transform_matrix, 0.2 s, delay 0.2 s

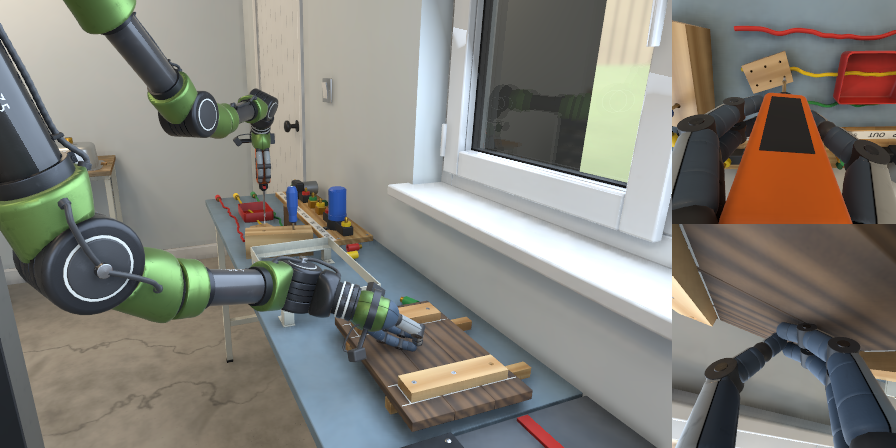R 603 34 57, 73 21 -66, -56 74 -38, 0, tips 0 -6 144, 12 2 144, -12 5 146. L 371 827 187, 0 0 -100, -9 100 0, 35, tips 0 27 144, 12 -26 146, -12 -26 146. Base. Camera 344 -666 511, 16 94 -31, 99 -17 0
right matrix: -0.404 -0.556 0.726 0.603 -0.641 0.739 0.208 0.034 -0.652 -0.382 -0.655 0.057; gripper: 0.000; thumb: 0.000 -0.006 0.144; index: 0.012 0.002 0.144; middle: -0.012 0.005 0.146
left matrix: -0.996 -0.085 0.003 0.371 -0.085 0.996 0.001 0.827 -0.003 0.001 -1.000 0.187; gripper: 0.035; thumb: 0.000 0.027 0.144; index: 0.012 -0.026 0.146; middle: -0.012 -0.026 0.146
base: 0.000 0.000 0.000

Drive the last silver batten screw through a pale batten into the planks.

right matrix: -0.405 -0.556 0.726 0.603 -0.641 0.739 0.208 0.033 -0.652 -0.380 -0.656 0.055; thumb: 0.000 -0.005 0.144; index: 0.012 0.007 0.146; middle: -0.012 0.004 0.146
left matrix: -0.999 -0.042 0.015 0.390 -0.042 0.999 0.013 0.810 -0.016 0.012 -1.000 0.225; gripper: 0.020; thumb: 0.000 -0.008 0.128; index: 0.012 0.003 0.136; middle: -0.012 0.002 0.136
